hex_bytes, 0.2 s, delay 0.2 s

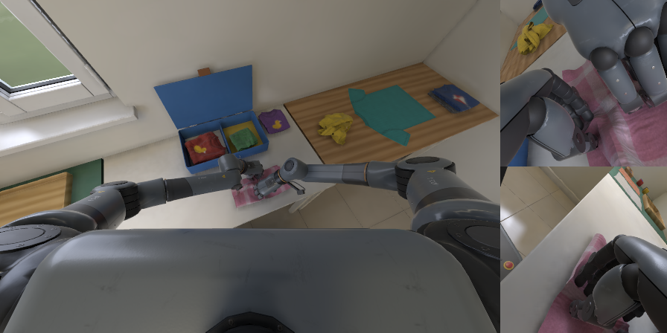R 67 762 245, -8 99 9, -92 -4 -39, 16, tips 16 29 124, 25 63 125, 6 59 125, -14 59 121. L 26 762 332, 3 100 3, -92 4 -39, 15, tips 16 -29 124, 25 -62 125, 6 -58 125, -14 -58 121. Base. Head 0 63. Camera 780, 0 89 46, 100 0 0

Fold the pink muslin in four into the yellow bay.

7FD7E5802800800800FFF7FD81E8037F17E28048007ED7FD8037DA8018037E27F9800800800FFF8087E88017F782780280082C80180382D801800800800800800
